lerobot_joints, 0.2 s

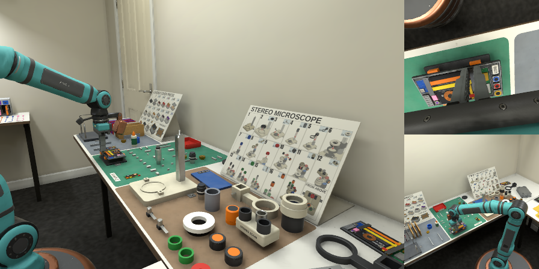R joints 12 -13 126 0 67 30, 486 -91 834, -1 1 -100, 67 74 0, 9. Base. Camera -507 -795 1182, 94 22 -24, 23 -97 0
{"j1.pos": 12.3, "j2.pos": -12.8, "j3.pos": 125.7, "j4.pos": 0.4, "j5.pos": 67.5, "j6.pos": 29.9, "grip.pos": 9, "forward.pos": 0.0, "left.pos": 0.0, "turn_left.pos": 0.0}

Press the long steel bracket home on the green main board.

{"j1.pos": 13.9, "j2.pos": -10.7, "j3.pos": 123.6, "j4.pos": 0.3, "j5.pos": 67.6, "j6.pos": 28.3, "grip.pos": 6, "forward.pos": 0.1, "left.pos": 0.0, "turn_left.pos": 0.0}
